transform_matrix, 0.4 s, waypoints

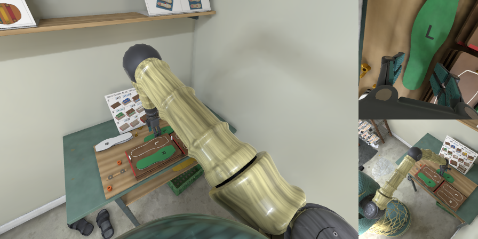R 856 -192 57, -1 0 -100, -98 -19 1, 73. Base. Camera 126 -36 845, 67 -32 -67, -43 -90 0
matrix: 0.193 -0.981 -0.007 0.856 -0.981 -0.193 -0.004 -0.192 0.002 0.008 -1.000 0.057; gripper: 0.073
base: 0.000 0.000 0.000

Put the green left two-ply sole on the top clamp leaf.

matrix: 0.187 -0.982 0.002 0.855 -0.982 -0.187 -0.007 -0.191 0.007 -0.001 -1.000 0.027
